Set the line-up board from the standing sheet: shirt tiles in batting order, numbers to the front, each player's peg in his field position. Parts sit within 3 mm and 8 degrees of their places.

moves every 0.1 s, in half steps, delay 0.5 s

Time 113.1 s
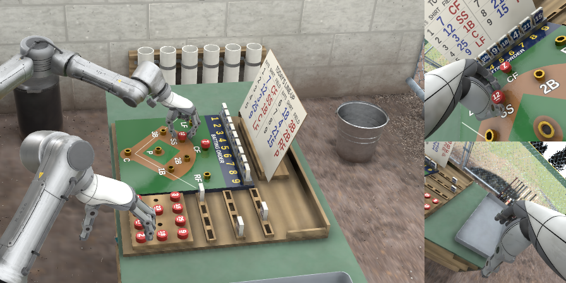C535 R463716471500600500598500518104t509490633i525612635m507613635r489613631e412704394 L490786660501600499401501483034t514474634i526425635m506424635r489454562e377730674

L496494395r500500501
L495500389
L495502389500500502500
L493500390
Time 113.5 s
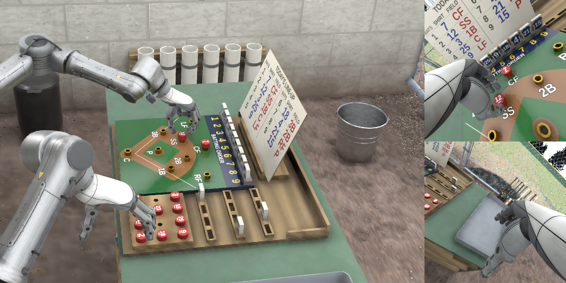C535 R463716471500600500598500518104t509490633i525612635m507613635r489613631e412704394 L490779657501600499401501483034t514475634i526425635m507424635r489456570e377727674

L494500392e550510472
L494500392500500500500e555508465
L494500392e557512463
L494500396e557512461
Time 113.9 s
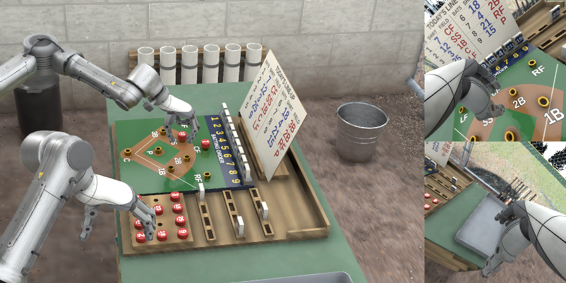C535 R463716471500600500598500518104t509490633i525612635m507613635r489613631e412704394 L489778635501600499402501483035t514475634i526424635m507424635r489456571e384728671

L496502406e554510457
L494506420
L495514438
L498520458
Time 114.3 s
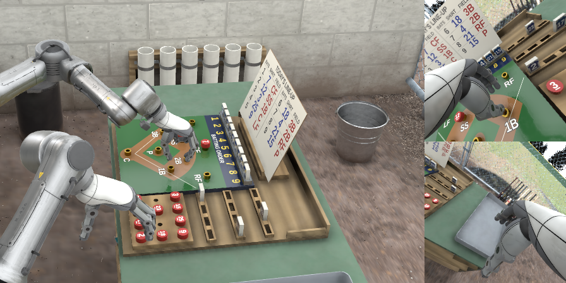C535 R463716471500600500598500518104t509490633i525612635m507613635r489613631e412704394 L489778612500600500402500482035t514475634i526424635m507424635r489456571e395730664

L496524474
L497518490
L498510498
L498504500
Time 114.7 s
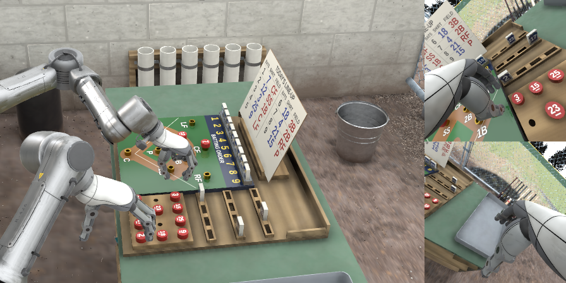C535 R463716471500600500598500518104t509490633i525612635m507613635r489613631e412704394 L488779593500600500402500482035t514475634i526424635m507424635r489456571e404732657

hold
hold
hold
hold
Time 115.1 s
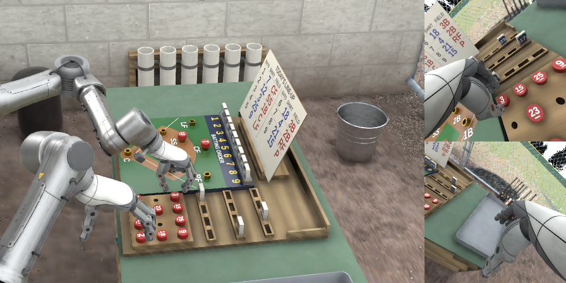C535 R463716471500600500598500518104t509490633i525612635m507613635r489613631e412704394 L488784588500600500402500482035t514475634i526424635m507424635r489456571e406735655

L498498502
L499498504
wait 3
L496510501
L496522501
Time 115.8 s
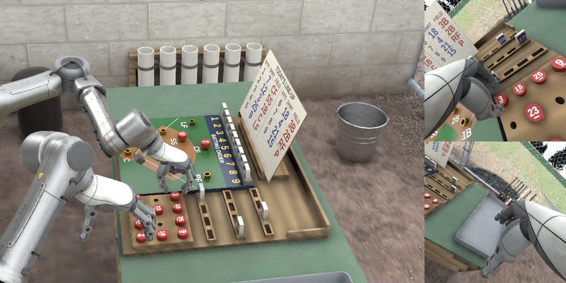C535 R463716471500600500598500518104t509490633i525612635m507613635r489613631e412704393 L488784588500600500402500483035t514475634i526424635m507424635r489456571e406735655

L496524501
L498516500500498500500i500501500m500502500
L498510500t501496500i500504500m500505500
Li500504500m500505500
L496500501i500504500m500505500
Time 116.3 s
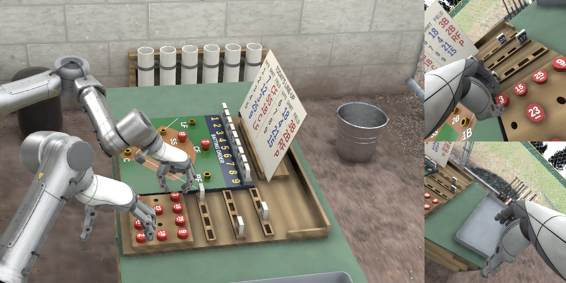C535 R463716471500600500598500518104t509490633i525612635m507613635r489613631e412704394 L488786589500600500402500483035t514475634i526424635m507424635r489456571e406737655

Lt500497501i500504500m500505500
Lt500502500i500504500m500501500
Lt500501500i499500500m500502499
L498498502t501492498i499503499m499505498r500500499
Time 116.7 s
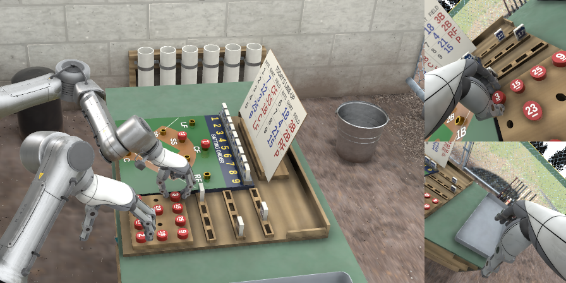C535 R463716471500600500598500518104t509490633i525612635m507613635r489613631e412704394 L488789589500600500402500482029t515472634i526426635m507427635r489456571e406739655

L498484500t501485496i499506498m499508497r500500497
L496466503t501487497
L497446507t501487497i499507498m500507497r500500497e500464502
L497436519t501487497r500500497
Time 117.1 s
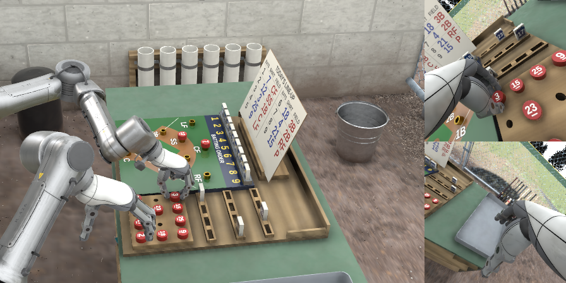C535 R463716471500600500598500518104t509490633i525612635m507613635r489613631e412704394 L488789589500600500402500482026t515472634i526430636m507430636r489456571e406739655

L493444546501502504500t501487496m500507497r500500497
L489462574499500508500t500487497r500500497
L489480591497500509500t500487497r500499497
L490494593497500509500t501485496i499508498m500508497r500499497
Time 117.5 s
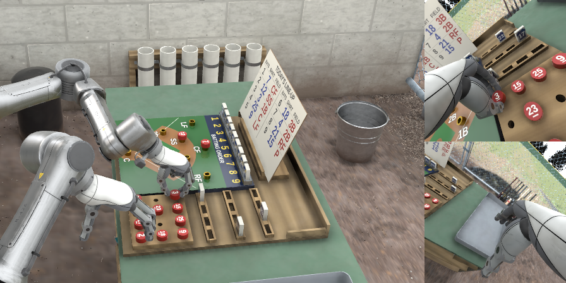C535 R463716471500600500598500518104t509490633i525612635m507613635r489613631e412704393 L487785589500600500402500482023t515470634i526430635m506431635r489456568e406735655

L490500582499500508500t500485496i499507498r500499497
L490502568499500508500t501483495i499508498r500499498e470484519
L492504554499500508500t501481495i499509498m500509497r500499499e481488511
L494506539499500508500t501480494m500510496r500498499
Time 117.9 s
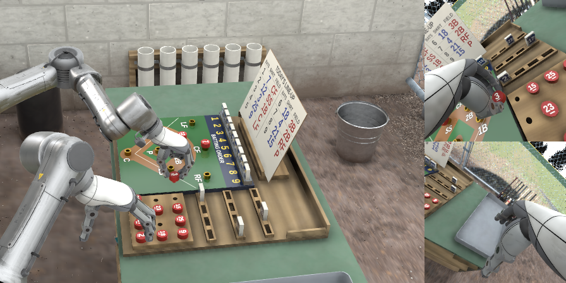C535 R463716471500600500598500518104t509490633i525612635m507613635r489613631e412704393 L486775600496600499402496482022t515470634i525430635m506431635r489456564e398728662

L498508525499500506500t501481494i498510497
L498508510t500487497i498507498m499508498
Lt500487497
L498500500t500487496m500507497
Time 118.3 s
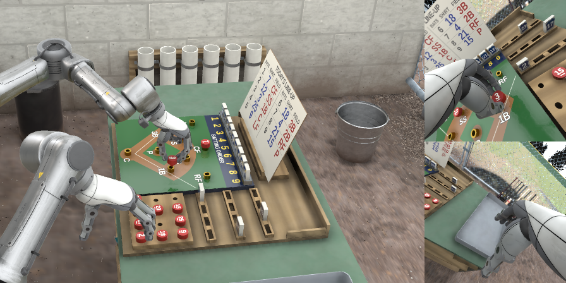C535 R463716471500600500598500518104t509490633i525612635m507613635r489613631e412704393 L484776616490600498402490482022t515469634i526430635m507431635r489455561e391725667

Lt500486496
Lt500486496
Lt500486496
Lt500486496
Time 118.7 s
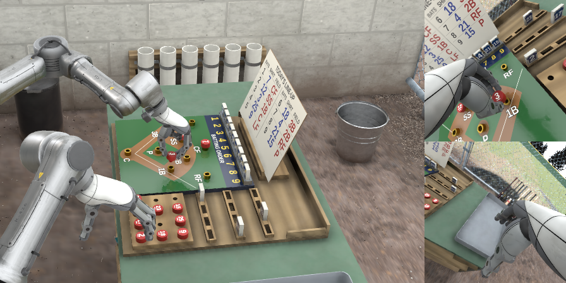C535 R463716471500600500598500518104t509490633i525612635m507613635r489613631e412704394 L484777621487599497403486483022t515470634i525430635m506432636r489453560e390726667

Lt500486496
L498498498t500487496
Lt500487496
Lt499486496
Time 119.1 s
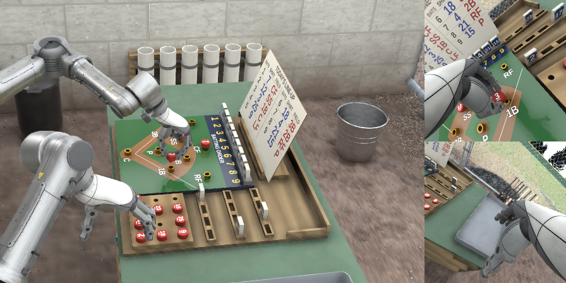C535 R463716471500600500598500518104t509490633i525612635m507613635r489613631e412704394 L484778621487599497403486482022t515470634i525430635m507432635r489453560e390726667

Lt499486497
Lt499486497
L498506500t499486497
L498522502498504500500t499486496
L498528502t499486496
L498520500t499486496
L498510500500502498500t499486496
L498504500501502494500t499486496
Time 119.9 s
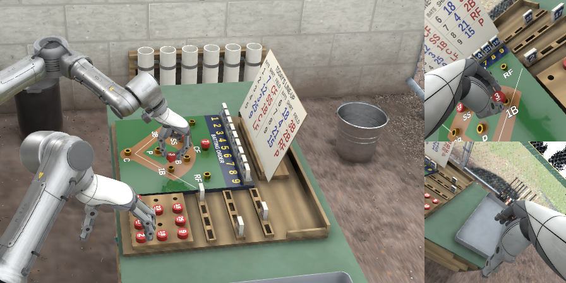C535 R463716471500600500598500518104t509490633i525612635m507613635r489613631e412704394 L484778621487599497402486482023t515470634i525430635m507432635r489453560e390726667

L496504501502500490500t499486496
L492506499502498486500t499486496
L492510499502500484500t499486496
L492512499502500486500t499486496
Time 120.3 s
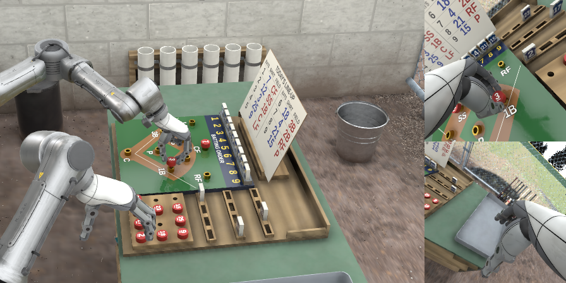C535 R463716471500600500598500518104t509490633i525612635m507613635r489613631e412704394 L484783621487599497402486485022t515470634i525430635m507431635r489453560e390729667

L494510499500500490500t499486496
L496504499501500496500t499486496
Lt499486496
Lt499486496
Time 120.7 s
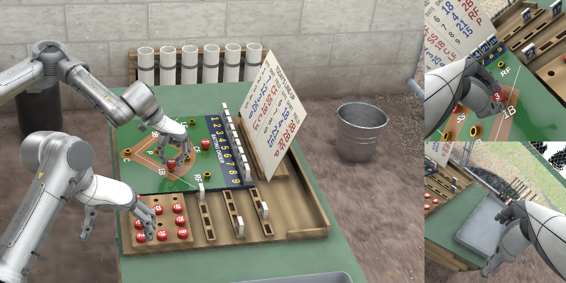C535 R463716471500600500598500518104t509490633i525612635m507613635r489613631e412704393 L484784621496600498401496485022t515470634i525430635m507432635r489453560e386731670

Lt499486496
L498500500t499493498i500503499m500503499
Lt500501500i500501500m500501500
Li500499500m500499500
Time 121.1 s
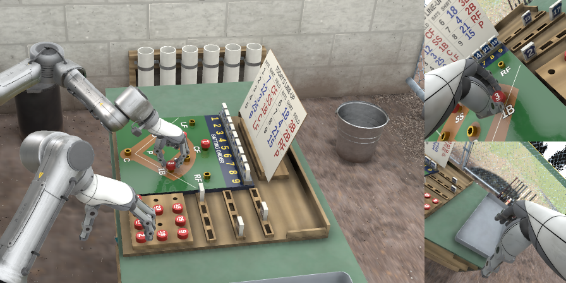C535 R463716471500600500598500518104t509490633i525612635m507613635r489613631e412704394 L483786621500600499401500484022t515470634i525430635m507431635r489453560e385733670

hold
Lt500501500i500499500m500499500
Li500498500m500499500
Lt499504500i499495500m500495500
hold
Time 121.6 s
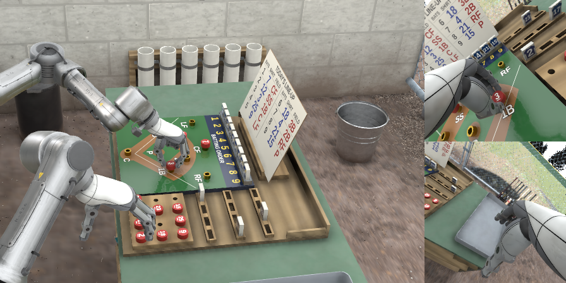C535 R463716471500600500598500518104t509490633i525612635m507613635r489613631e412704394 L483786621500600499401500484025t515471634i526430635m507431635r489453560e385733670

Lt500502500i500498500m500496500r500502503
L498492500i501499500m500498500r500503507
L498480500r500503507
L499466492r500501506
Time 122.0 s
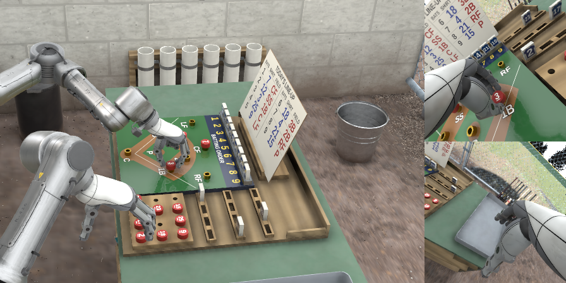C535 R463716471500600500598500518104t509490633i525612635m507613635r489613631e412704394 L483786621500600499401500484029t515473634i525427635m507428635r489453560e385733670

L501456478r500500504
L505460451r500500503e533482481
L510478422
L515494401500498500500
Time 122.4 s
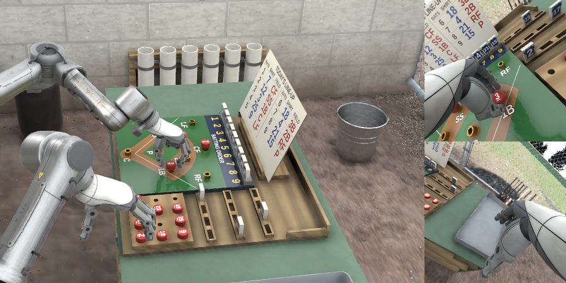C535 R463716471500600500598500518104t509490633i525612635m507613635r489613631e412704394 L483785621500600499401500485035t514475634i526424635m507424635r489456566e385732670

L514500395
L515502397
L513500397e572510439
L513500399e569506435
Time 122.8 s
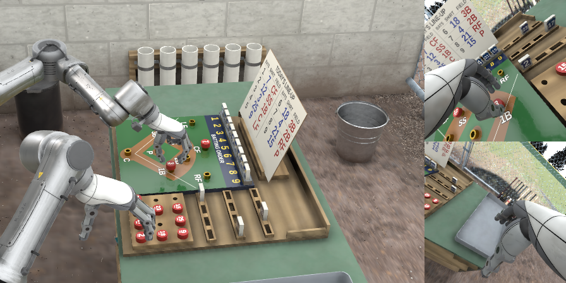C535 R463716471500600500598500518104t509490633i525612635m507613635r489613631e412704394 L485778611500600499401500484035t514475634i526424635m507424635r489456571e391729667

L514500403500498500500e564504432
L511504411
L509506424
L505514443500500500500
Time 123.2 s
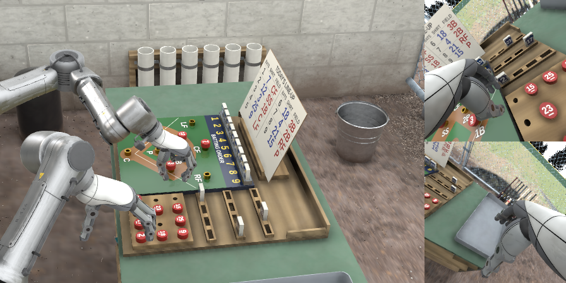C535 R463716471500600500598500518104t509490633i525612635m507613635r489613631e412704394 L488778589500600499401500483035t514475634i526424635m507424635r489456571e406732655

R496498503 L504522461
L501522478
L499518490
L498510500
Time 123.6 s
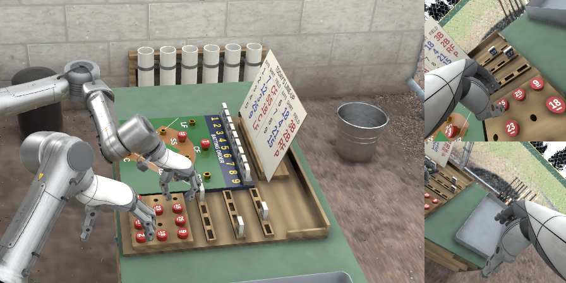C535 R463716471500600500598500518104t509490633i525612635m507613635r489613631e412704394 L491779569500600500402500482035t514475634i526424635m507424635r489456571e418734642

hold
hold
hold
hold
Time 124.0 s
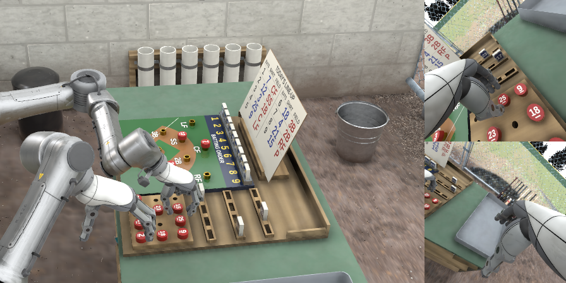C535 R463716471500600500598500518104t509490633i525612635m507613635r489613631e412704394 L492784563499600500402499482035t514475634i526424635m507424635r489456571e421737637

hold
hold
L499498504
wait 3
L498512500
L498524498
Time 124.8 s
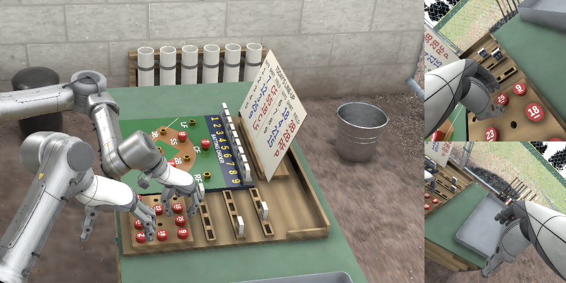C535 R463716471500600500598500518104t509490633i525612635m507613635r489613631e412704394 L492784563500600500402500483035t514475634i526424635m507424635r489456571e421737637

L498524500500498500500
L498516500t500499500i500502500m500502500
L496508501t501496500i500505500m500505500
L496504501t501496500i500505500m500505500
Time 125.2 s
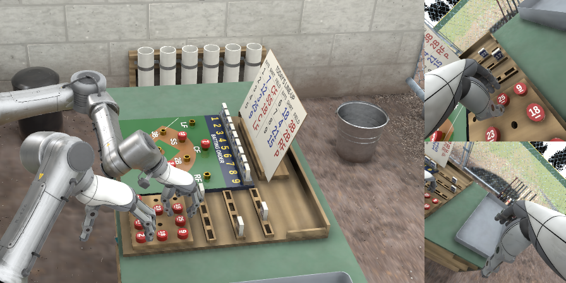C535 R463716471500600500598500518104t509490633i525612635m507613635r489613631e412704394 L492785564500600500402500482035t514475634i526424635m507424635r489456571e421738637

Lt501496500i500505500m500505500
Lt501497500i500505500m500505500
Lt500501500i500503500m500505500
Lt500494499i499503499m500503499
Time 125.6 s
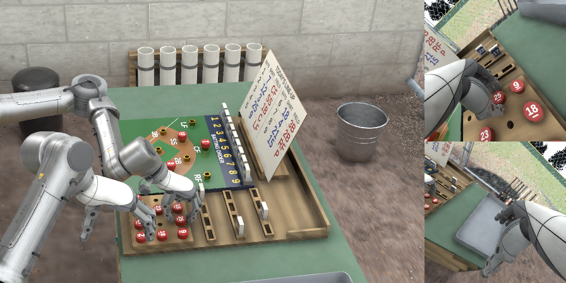C535 R463716471500600500598500518104t509490633i525612635m507613635r489613631e412704394 L492789563499600500402499482031t515474634i526426635m507426635r489456571e421741637

L498496500t501485496i499506498m499506497r500500497
L496482501t502478494i498510497m499509496e504482497
L496462503t502479494r500500497
L492440511t502479494i498511497m500510496r500500497
L486428526t502480494r500500497
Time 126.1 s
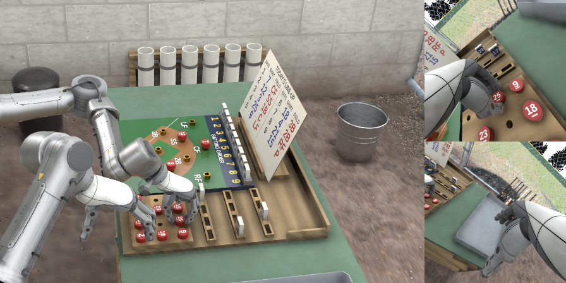C535 R463716471500600500598500518104t509490633i525612635m507613635r489613631e412704394 L492790564500600500402500482025t515472634i526430636m507431636r489456571e421741637

L468444557500500502500t501480494r500500497
L452468584t501480494r500499497
L444488599499500504500t501479494r500499497e431484581
L443496602499500506500t501479494r500499497
